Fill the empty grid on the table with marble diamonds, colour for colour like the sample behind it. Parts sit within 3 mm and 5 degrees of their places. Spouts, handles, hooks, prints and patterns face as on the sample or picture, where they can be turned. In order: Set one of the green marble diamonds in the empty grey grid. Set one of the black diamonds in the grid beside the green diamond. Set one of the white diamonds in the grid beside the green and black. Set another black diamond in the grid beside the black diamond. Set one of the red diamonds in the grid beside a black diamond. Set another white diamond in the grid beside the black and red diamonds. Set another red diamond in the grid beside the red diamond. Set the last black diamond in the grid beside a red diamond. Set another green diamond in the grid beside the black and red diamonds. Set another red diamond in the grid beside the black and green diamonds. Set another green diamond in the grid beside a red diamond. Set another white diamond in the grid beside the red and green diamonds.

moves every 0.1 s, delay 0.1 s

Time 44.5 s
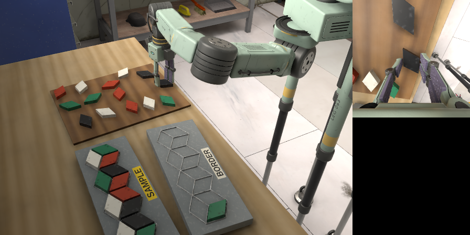C539 R484668514500600500576500565038e519602431

hold
hold
hold
hold
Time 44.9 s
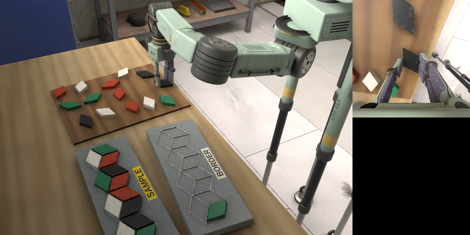C539 R484668514500600500576500565037e519602431

hold
R500494500
R500487499
R501476494500499500500
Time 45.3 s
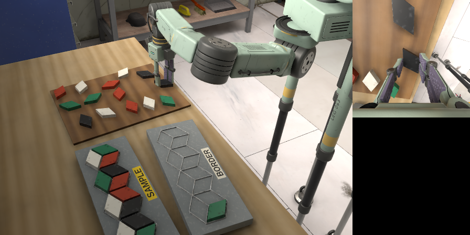C539 R484667514500600500576500565037e519601431

R503470487500498500500
R507469473
R510475460500499500500
R512483450500498500500
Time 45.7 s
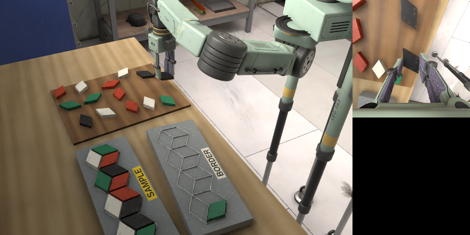C539 R485656508500600500575500567037e525597427

R513490446
R513495446499498499500
R513498445
R514500444500498499500
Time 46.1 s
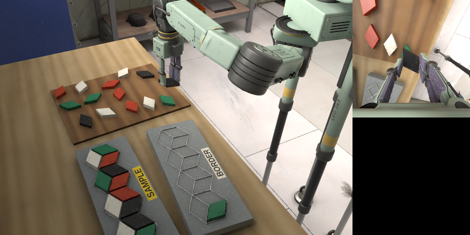C539 R491651487499600500573500568037e542598413

R514500444
R513500445499498500500
R513500446499498500500
R513501446
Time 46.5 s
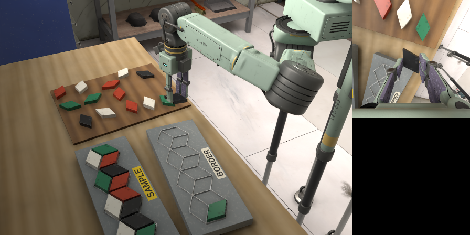C539 R496651464500600501571500570037e562603402

R513501446500499499500e542505492
R513500444499498499500e545496496
R513499444499498500500e542497498
R513500445499498500500
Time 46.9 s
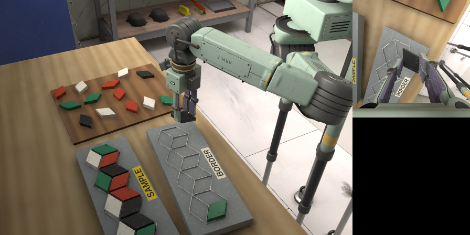C539 R502651441500600501570499572037e580606399

R513500444
R513500445500498500500e531494504
R513500445e528490506
R514500444499498500500
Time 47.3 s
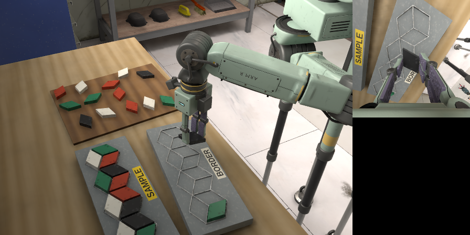C539 R507651419500600501568499573037e594607399

R513502445499498500500
R512504447499498500500
R512506452
R510510459499499500500
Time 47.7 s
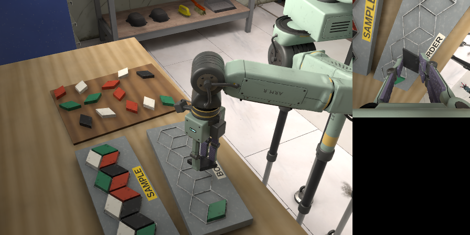C539 R513652396500600501566500575037e602607400

R507514468499498500500
R504514481
R502512491
R500506497
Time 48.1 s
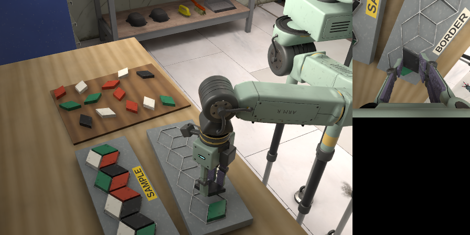C539 R517657382500600500565500576037e604611399

hold
hold
R500500501
hold
R500503500
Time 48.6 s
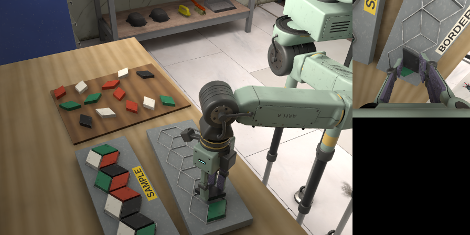C539 R517659382500600500565500576037e604612399

R500506500
R500508501
R500508501
R500507500
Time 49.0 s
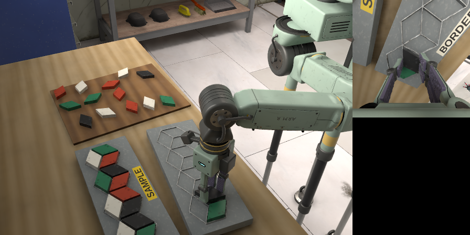C539 R517661382500600500565500576037e605613399

R500505499
R500503500
R500502500
hold
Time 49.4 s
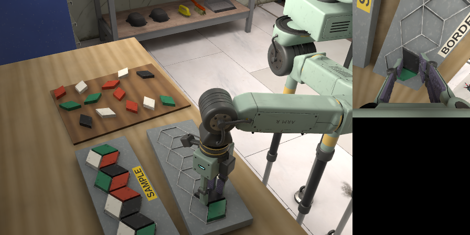C539 R517663382500600500565500576037e605614399

hold
R500501500500500500512
hold
hold
hold
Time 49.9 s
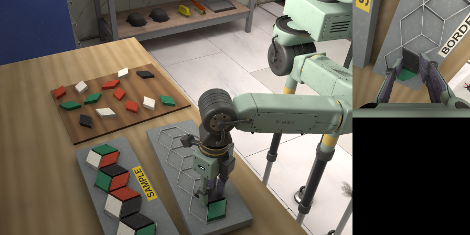C539 R517663382500600500565500576043e605614399

hold
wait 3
R500494500500498500500
R499487502500496500500
R495479510500493500500
